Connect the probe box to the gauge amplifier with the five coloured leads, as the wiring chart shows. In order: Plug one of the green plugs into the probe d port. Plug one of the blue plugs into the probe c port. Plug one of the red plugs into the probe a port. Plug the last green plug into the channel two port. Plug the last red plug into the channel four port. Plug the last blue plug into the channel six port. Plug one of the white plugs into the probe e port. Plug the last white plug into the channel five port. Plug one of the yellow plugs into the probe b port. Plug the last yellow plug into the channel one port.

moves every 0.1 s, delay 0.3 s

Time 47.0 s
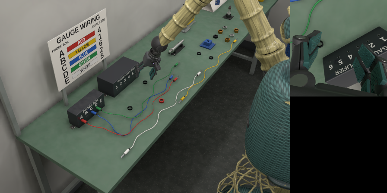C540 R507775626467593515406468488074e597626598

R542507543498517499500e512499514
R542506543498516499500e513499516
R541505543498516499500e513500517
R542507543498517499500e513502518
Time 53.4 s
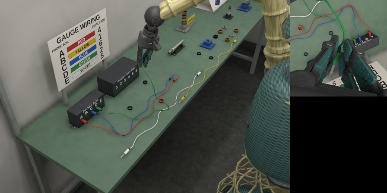C540 R500714557476597500407477470012e622609569

R505527445500484501500
R501531466502484502500
R497535499506485503500e481507500
R493533531508488504500
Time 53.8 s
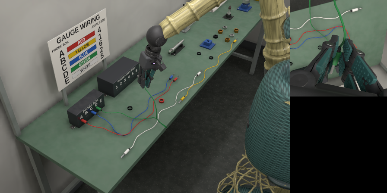C540 R502724531477597496415478452012e616611562

R491525552508492504500
R492518559507494504500
R492515561507495504500
R491515561507496504500e495503516
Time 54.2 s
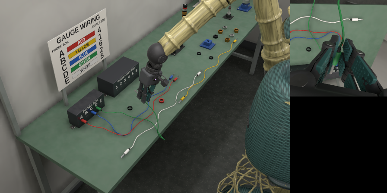C540 R500738534473596500428480434012e609613563

R490514562507497504500e494504515
R491515562508497504500e493505514
R492515561508496504500e491506513
R491515561507496504500
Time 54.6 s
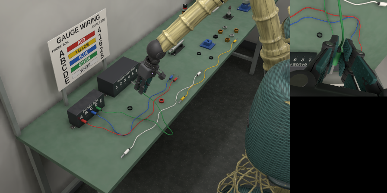C540 R496745560468594506434483427012e607615572

R491514562507497504500
R491515562507497504500
R491514562508496504500
R492513556507497503500
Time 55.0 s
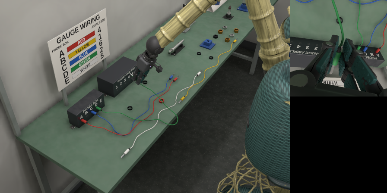C540 R493752586462592513440487421012e602618580

R493511547506497503500
R496507531
R499502514502500501500
hold
